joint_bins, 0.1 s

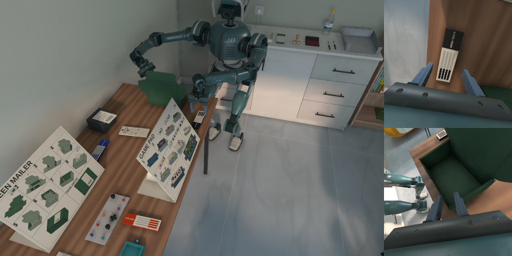R joints 73 60 -67 80 122 -81 -68, 509 -272 89, 1 69 -72, 100 -7 -5, 29. L joints 91 15 -89 57 90 -92 56, 590 105 63, 0 1 -100, 24 -97 -1, 70. Torso joints 262. Base. Camera 1617 729 1048, -61 -40 -68, -54 84 -1

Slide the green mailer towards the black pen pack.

127 123 130 120 132 118 113 66 128 128 128 128 128 128 128 163 128 128 128 128
